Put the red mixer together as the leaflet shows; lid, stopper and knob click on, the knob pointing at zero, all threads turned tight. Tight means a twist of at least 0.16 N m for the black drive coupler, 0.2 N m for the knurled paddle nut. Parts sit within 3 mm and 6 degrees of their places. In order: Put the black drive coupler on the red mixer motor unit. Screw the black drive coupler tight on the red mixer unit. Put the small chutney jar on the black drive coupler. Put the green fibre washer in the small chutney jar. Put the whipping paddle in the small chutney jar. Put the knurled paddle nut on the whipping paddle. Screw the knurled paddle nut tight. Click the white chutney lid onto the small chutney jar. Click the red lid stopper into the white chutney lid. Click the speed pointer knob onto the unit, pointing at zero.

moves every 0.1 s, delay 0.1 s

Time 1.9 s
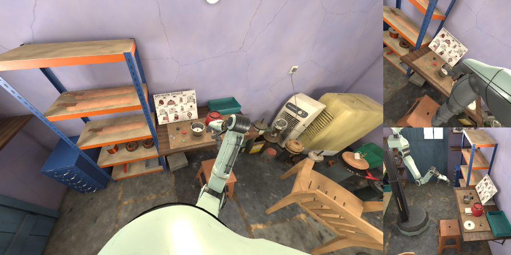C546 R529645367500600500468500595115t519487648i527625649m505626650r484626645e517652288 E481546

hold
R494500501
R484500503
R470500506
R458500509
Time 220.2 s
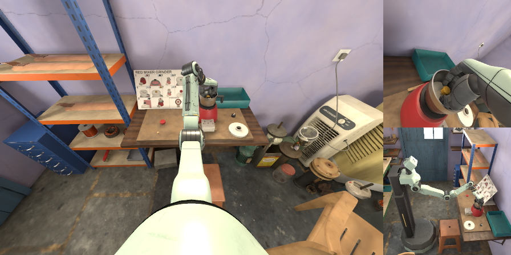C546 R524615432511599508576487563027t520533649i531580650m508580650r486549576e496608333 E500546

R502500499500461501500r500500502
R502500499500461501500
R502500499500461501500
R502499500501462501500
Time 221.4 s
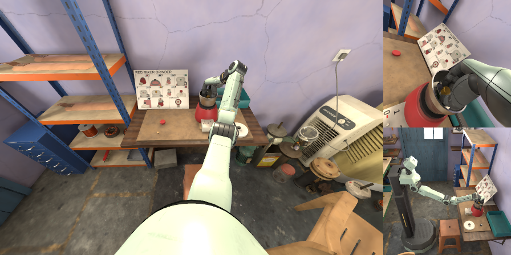C546 R525615432492599510434488574021t520536649i531576650m508576650r486549579e527597332 E500546

R501499500500497501500t500500499i499498499m500498499
R500500500500507500500t500504499i499497499m500497498r500500499
R500500499500516500500t500508497i499496498m500495497r500500496
R500500499500523500500t501509498
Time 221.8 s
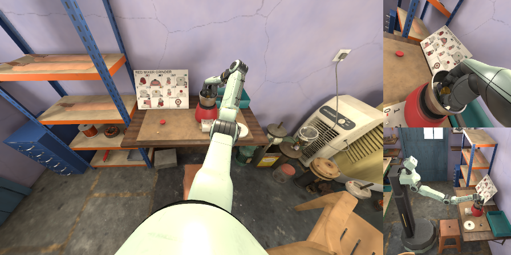C546 R525615432491599510435487575018t519537648i531573650m508575650r486549579e528595333 E500546

R499500499500527500500t501509498i499495499r500500496
R498499499500529500500i499495499r500500497
R498500499500534499500m499494498r500500497
R498500499500538499500r500501497
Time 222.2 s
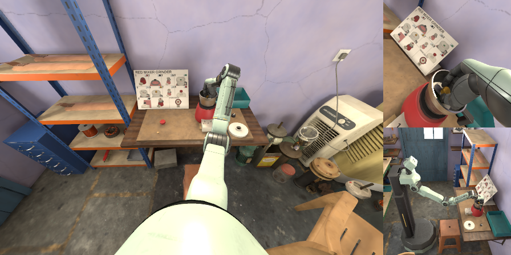C546 R525615432496599512473487595017t519538648i531573650m508575650r487549574e522609329 E500546

R498500500500539500500
R499500500499539499500r500501497
R499500500499538499500
R498500500499538499500r500501497
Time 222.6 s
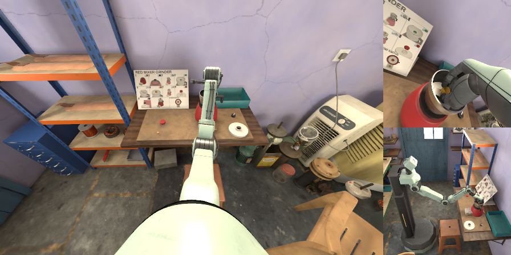C546 R524615432503599512532487594017t520538648i531573650m508574650r486550570e510616328 E500546

R498500501499539499500
R498500501499539499500
R499500501499535498500t500505499i499497499m500497499
R499500500499528498500t500501500i500499500m500499500r500500501
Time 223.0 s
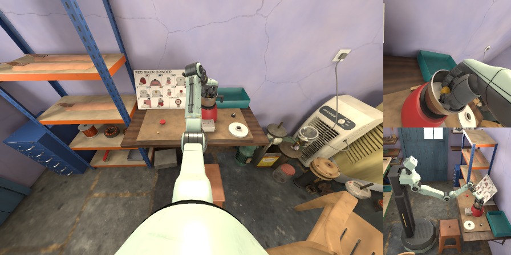C546 R524615432509599509579488561017t520538648i531573650m508574650r486551568e498610332 E500546

R499500500499518499500t500500499i500501500m500501500
R500500500499508499500t500499500i500501500m500501500
R500500499i500501500m500501500
Rt500499500i500502500m500502500
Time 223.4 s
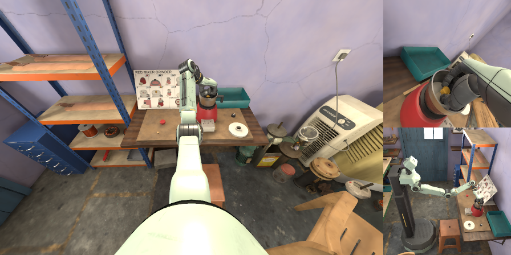C546 R524615432512599505590487541020t519536648i531575650m508576650r486551569e494602336 E500546

Rt500496500i500504500m500504500
Rt500497500i500504500
Rr500499501
R500500500500495501500r500498505
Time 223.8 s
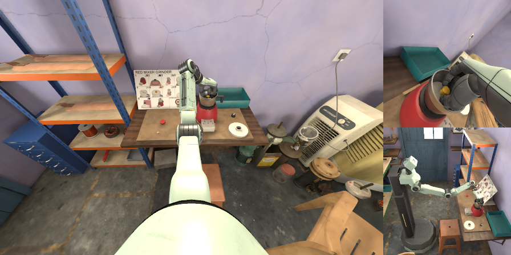C546 R524615432512599505590487541027t519533648i531579650m508579650r486551569e493602336 E500546

R500500500500486501500r500498507
R501500499500476500500r500499507
R501500499500467500500r500500506
R502500499500461500500
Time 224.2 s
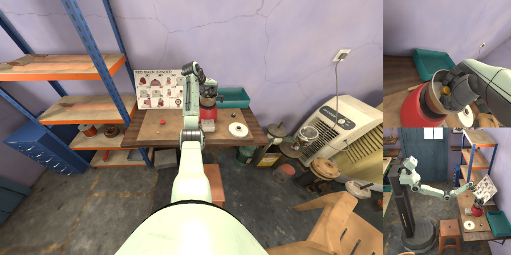C546 R524615432510599508575487564028t519533649i531580650m508580650r487548577e496608333 E500546

R503500499501460501500
R503500499501461501500
R502500499500461501500
R502499499500461501500
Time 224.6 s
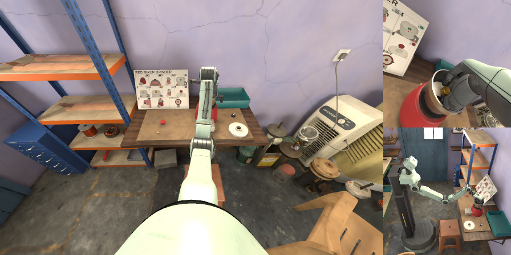C546 R524615432505599512525487596028t519533649i531580650m508580650r486549579e507616328 E500546

R502499500500461501500
R503499500500461502500
R503499500500464502500
R502499500500468502500
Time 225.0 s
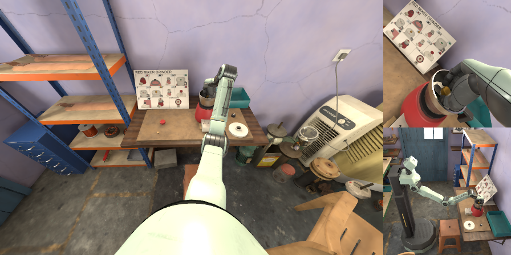C546 R525615432497599512467488594028t519533649i531580650m508580650r486549579e520611329 E500546

R501499501500472502500t500503500i500495499m500495499
R501499501500478501500t500505500i500493499m500494499
R501500500500486501500
Rt500504500i499496500m500496500
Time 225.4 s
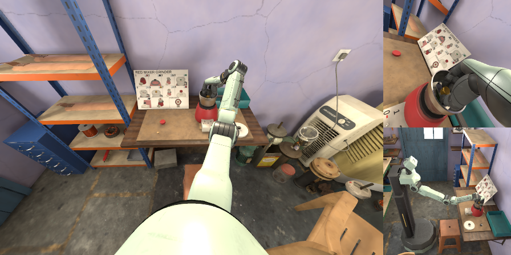C546 R525615432492599509434487574020t519536649i531575650m508575650r486549579e528597332 E500546

R500499499500503500500t500501500i499500500m501500500
R500500499500512500500t500505498i499498499m500498499r500500498
R499500499500521500500t501509497i499496498m500496497r500500496
R499500499500527500500
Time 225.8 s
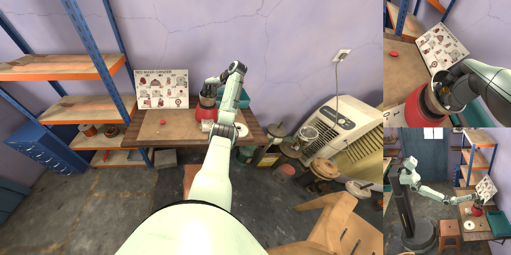C546 R525615432492599510442487580018t519538648i531575650m508575650r486549578e527599332 E500546

R498500500500530500500i499495499m500494498r500500497
R498500500500534500500r500500497
R498500499500537499500r500500497
R498500499500539499500r500501497
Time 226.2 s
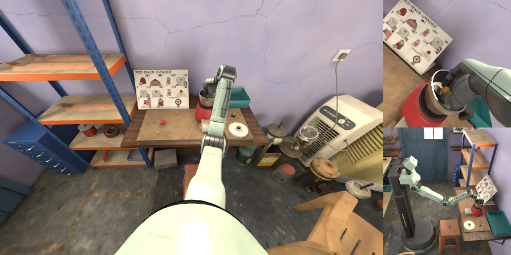C546 R525615432497599513488487598017t519538648i531574650m508575650r487549574e520612328 E500546

R498500500499539499500r500501497
R498500500499539499500
R498500501499539499500r500501497
R498500501499539499500
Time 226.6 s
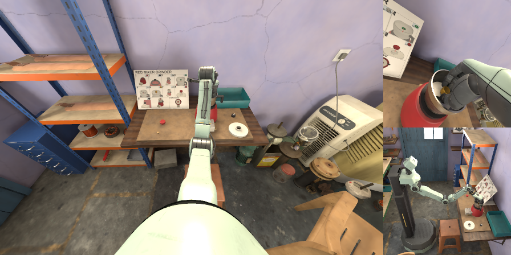C546 R524615432505599512546487588017t519538648i531574650m508575650r486550570e507616328 E500546

R498500501499540499500
R498500501499536498500t501504499i500498499m500498499
R499500501499527498500t500501500i500501500m500500501r500499501
R499500500499516499500t500499500m500501500
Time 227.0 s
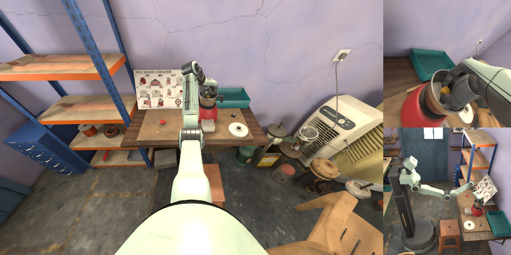C546 R524615432511599507586487550018t519538648i531574650m508575650r486551568e496607334 E500546

Rr500500501
Rt500499500i500501500m500501499
R500500500500500500500t500499500i500501500m500501500
Rt500497500i500503500m500503500
Rm500502500
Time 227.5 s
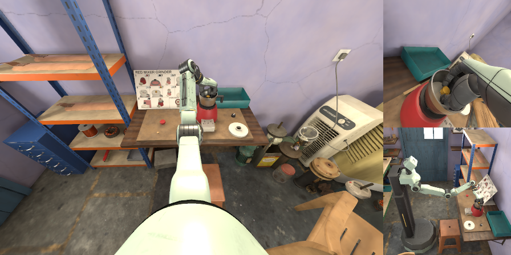C546 R524615432512599506590487541022t519536648i531576650m508577650r486550570e494602336 E500546

R500500500500495500500t500499500i500503500m500502500r500499502
R500500499500487500500t501499500r500499506
R501500499500476500500m500501500r500499507
R501500499500467500500r500499506
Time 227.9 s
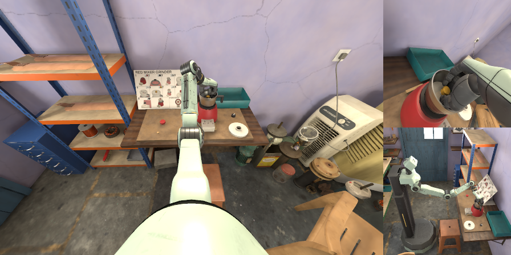C546 R524615432511599507583487554027t519534648i531580650m508579650r487549574e495605334 E500546

R502500499500462500500r500499504
R502499499500460500500r500500503
R502499499500460501500
R502500499500461501500r500500501
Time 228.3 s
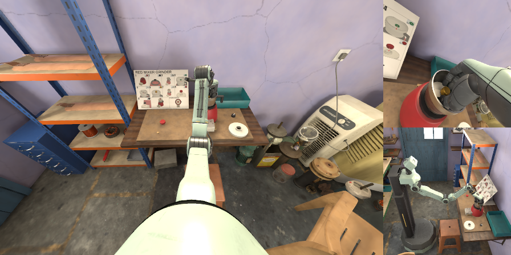C546 R524615432506599511539487591027t520533648i531580650m508579650r487548579e504615329 E500546

R503500500500462501500
R503500500500461502500
R503499500500461502500
R502499500500464502500
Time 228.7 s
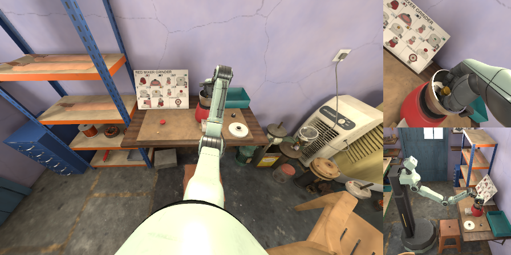C546 R525616432499599512481488597027t520533648i531580650m508579650r487548580e517613328 E500546

R502499500500468502500
R502499500501471501500t500501501i500497500m500498500
R501499500501477501500t500503501i500495500m500495500
R500499500500484501500t500504500i500495500
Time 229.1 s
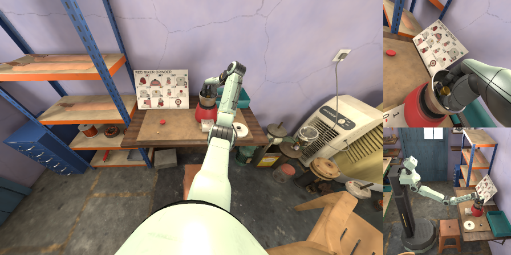C546 R525615432493599511438487578026t520533649i531578650m508578650r487548580e526601331 E500546

R500499500499492501500t500505500i500495500m500495500
R500499500500500501500t500502500i500499500m500499500
R500500499500510500500t500505499i499498499m500498499r500500498
R500500499500518500500t500507498i499498499m500497498r500500496
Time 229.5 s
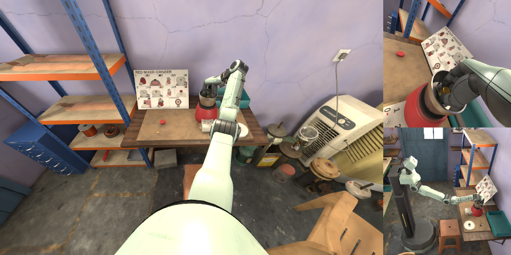C546 R525615432491599510433487573020t520536649i531575650m508575650r487548580e529594333 E500546

R499500499500524500500t501507498i499497499
R499500499500528500500t501507498i499496499m499495498r500500496
R498500500500532500500t501507498r500500497
R498500500500537499500r500500497
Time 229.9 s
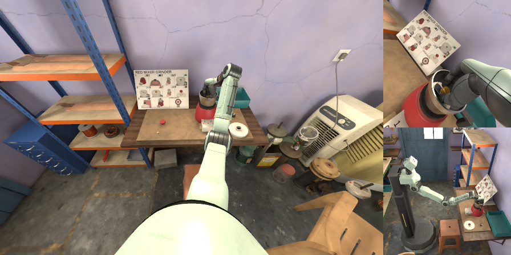C546 R525615432495599512466487593018t519539648i530575650m508575650r487548575e524607329 E500546

R498500500500539499500t501509498i500494499m500494498r500501497
R498500500500538499500r500501497
R498500500499538499500
R498500500499538499500i499495498r500501497
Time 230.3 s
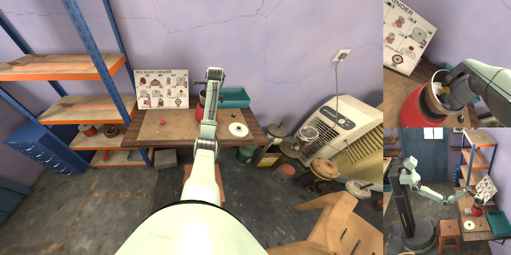C546 R525615432502599513524487596017t519538648i531574650m508575650r487549571e512616328 E500546

R498500501499539499500
R498500501499540499500
R498500501499539499500t501507498i499496499m500496499r500501499
R499500501499531499500t500503500i500499500m500499500
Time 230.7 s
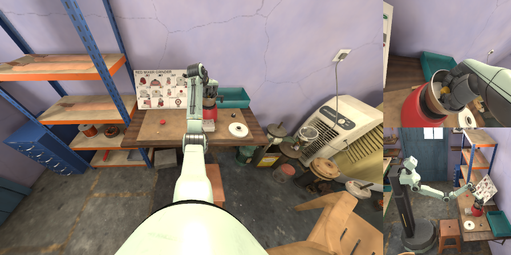C546 R524615432509599509575488565017t519538649i531574650m508574650r487550568e499612331 E500546

R499500500499523499500t500499500i500501500m500501500r500500501
R499500500499513499500r500499501
Ri500501500m500501500
Rt500499500i500501500
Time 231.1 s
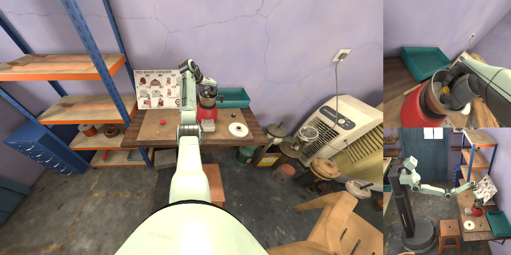C546 R524615432512599506590487541020t519537649i531575650m508576650r487550569e494602336 E500546

Rt500497500i500503500m500503500
Rt500496500i500504500m500504500
hold
R500500500500498500500t501498500m500501500r500499504
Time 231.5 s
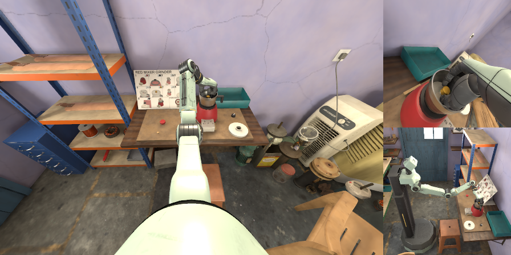C546 R524615432512599505590487541026t519534649i532579650m508579650r487550569e494602336 E500546

R501500499500491500500i499501500r500499507
R501500499500481500500r500499507
R501500499500470500500r500499506
R502500499500463500500
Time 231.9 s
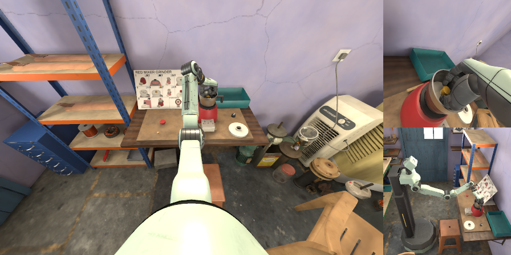C546 R524615432511599507579487560028t519533649i531580650m508580650r487549576e496607334 E500546

R502500499500461501500r500500503
R502500499500461501500
R502499499501461501500
R502500499501461501500
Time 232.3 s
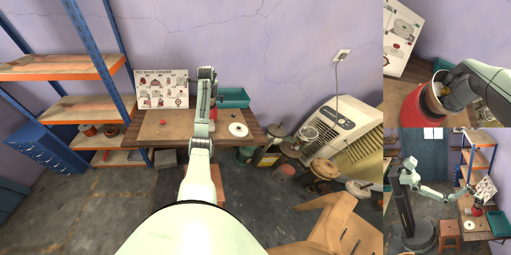C546 R524615432505599512532487594028t519533649i531580650m508580650r487548580e506615329 E500546

R503500499500461501500
R503499500500461502500
R502499501500462502500
R502499501500466501500
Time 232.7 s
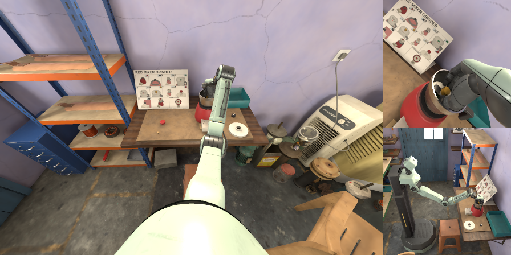C546 R525615432498599512473487596028t519533649i531580650m508580650r487548580e519612328 E500546

R502499500500470501500
R501499500500474502500t500503500i500496500m500496500
R501499500500479502500t500505500i500495500m500494500
R501499500500486501500t500505500i500495500m500494500
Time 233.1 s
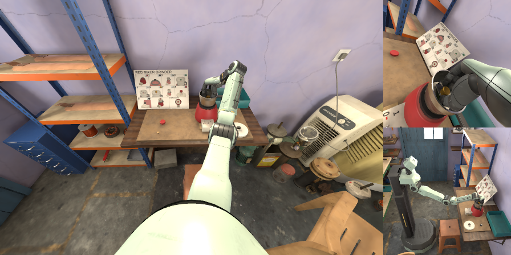C546 R525615432492599510435487575025t520534649i531578650m508578650r487548580e527599332 E500546

R501500500500493500500t500504500i500495500m500495500
R500500500500502500500t500501500i500499500m500498499
R500500499500512500500t500504499i500498499m500497498r500500499
R500500499500519500500t500508497i499497498m500495497r500500496
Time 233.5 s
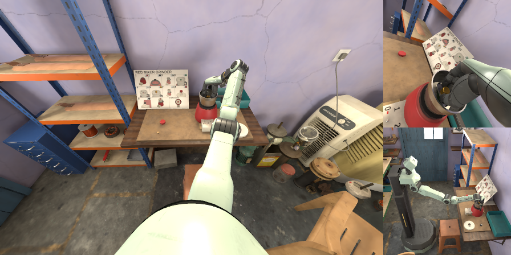C546 R525615432491599509431487572019t520536649i531575650m508575651r487548580e529593333 E500546

R499500499500524500500t501510497i499495498
R498500499500527500500m500494498r500500496
R498500499500531500500r500500497
R498500499500536500500r500500497
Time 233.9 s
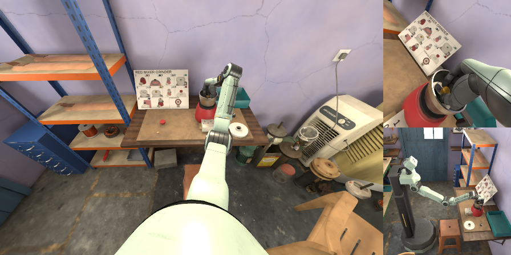C546 R525615432495599512464487592017t519538648i531574650m508575650r487549575e524607329 E500546

R498500500499539500500m499493498r500500497
R498499500499539499500r500501497
R498500500500539499500
R498500500500539499500m500494498r500501497
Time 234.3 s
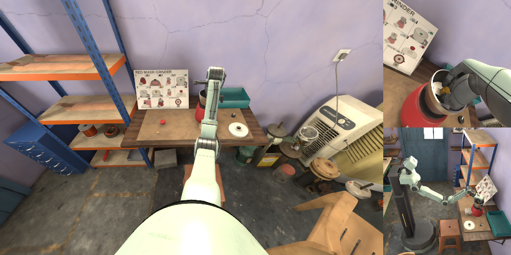C546 R525615432502599513522487597017t520538648i531574650m508574650r487549571e512616328 E500546

R498499500499538499500
R498500501499539499500
R498500501499540499500t501507498m500495498r500501499
R498499501499533498500t500503499i500498499m500498499
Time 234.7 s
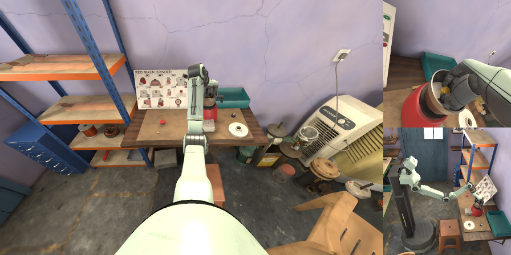C546 R524615432508599510573487567017t520538648i531574650m508574650r487550569e500612331 E500546

R499499501499524498500t500499500i500501500m499500500r500500501
R499499500499514499500m500501500
Rt501500500i500502500
Rt501500500m500501500
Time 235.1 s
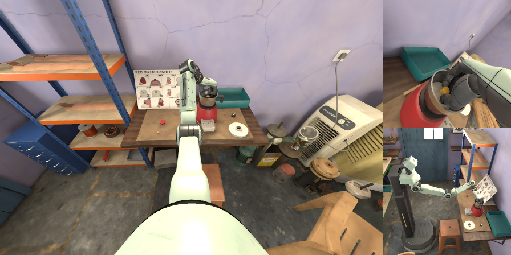C546 R524615432512599506590487541020t519536648i531575650m508575651r487550570e494602336 E500546

Rt501498500i500502500m500502500
R500500500t501496500i500503500m500503500
Rt500497500
R500500500500492500500m500503499r500499504
R500500499500482500500r500499506
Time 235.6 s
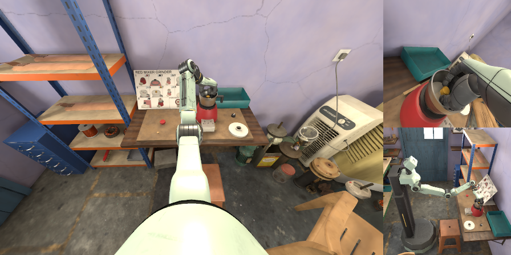C546 R524615432512599506590487542026t520533648i531579649m508578651r487550570e494602336 E500546

R501501499500472501500r500499507
R502500499500464501500r500499506
R503500498500461500500
R503500498500461500500r500500502
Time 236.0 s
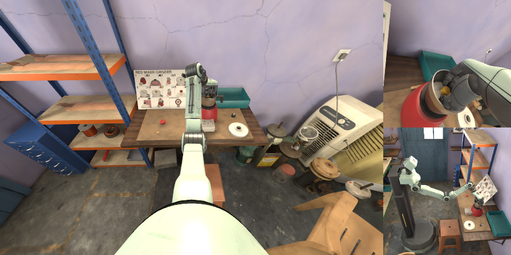C546 R524615432509599509566487574028t520533648i531579649m508580650r487548577e500612331 E500546

R502500499500462501500
R502500500500462502500
R502499500500461502500
R502499500501465501500
